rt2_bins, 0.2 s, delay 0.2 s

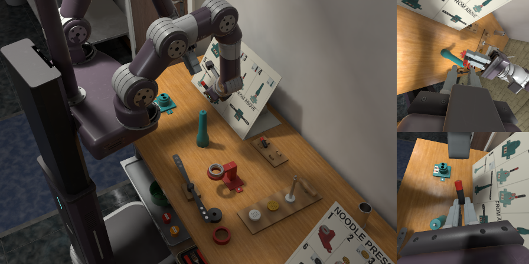R 430 -84 1008, 19 65 -74, 96 3 27, 13. L 421 -2 1067, 0 -71 -71, 0 -71 71, 28. Base. Camera -392 -1046 2121, 43 54 -72, 78 -62 0

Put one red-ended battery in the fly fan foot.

0 127 130 129 131 133 123 255 128 128 128 128 128 128 179 128 128 128
